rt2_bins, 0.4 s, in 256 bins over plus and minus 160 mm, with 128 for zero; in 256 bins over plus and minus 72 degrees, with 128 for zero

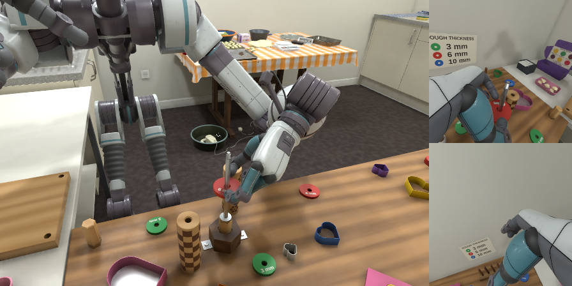R 652 -79 467, 35 69 -63, 90 -43 4, 119, tips 21 -14 152, 30 130 154, 6 130 155. L 637 167 171, -26 -62 -74, -92 39 0, 29, tips 23 -25 134, 25 -92 136, 9 -55 78. Camera 1022 5 539, -80 28 -54, 32 95 1

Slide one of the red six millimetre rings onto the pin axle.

0 128 128 128 128 128 128 0 128 128 128 128 128 128 128 128 128 128 128 81 128 127 128 225 128 128 128 128 128 128 128 128 128
